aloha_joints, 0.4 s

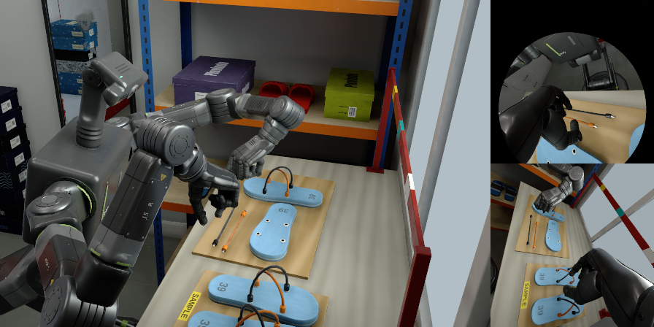R joints 108 61 -39 104 108 -105 4, 427 -281 255, 0 1 -100, 67 74 0, 11, tips 15 29 124, 15 65 125, 6 44 74, -10 40 66, -21 39 60. L joints 117 26 -84 77 137 -108 -87, 465 96 126, -3 4 -100, 88 47 -1, 11, tips 18 -28 106, 18 -65 108, 6 -43 74, -10 -40 66, -21 -39 60. Torso joints 135. Base. Camera 537 -1055 766, -5 89 -45, 100 8 3
[2.036, 0.448, -1.469, 1.343, 2.400, -1.891, -1.523, 0.12, 0.018, -0.028, 0.106, 0.018, -0.065, 0.108, 0.006, -0.043, 0.074, -0.010, -0.040, 0.066, -0.021, -0.039, 0.060, 1.894, 1.065, -0.673, 1.808, 1.884, -1.835, 0.078, 0.11, 0.015, 0.029, 0.124, 0.015, 0.065, 0.125, 0.006, 0.044, 0.074, -0.010, 0.040, 0.066, -0.021, 0.039, 0.060, 0.135, 0.000, 0.000, 0.000]

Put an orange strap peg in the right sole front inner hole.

[2.088, 0.268, -1.669, 1.236, 2.417, -2.019, -1.691, 0.12, 0.018, -0.028, 0.107, 0.018, -0.065, 0.108, 0.006, -0.044, 0.074, -0.010, -0.040, 0.066, -0.021, -0.039, 0.059, 1.896, 1.064, -0.672, 1.807, 1.885, -1.837, 0.079, 0.11, 0.015, 0.029, 0.124, 0.015, 0.065, 0.125, 0.006, 0.044, 0.074, -0.010, 0.040, 0.066, -0.021, 0.039, 0.059, 0.134, 0.000, 0.000, 0.000]
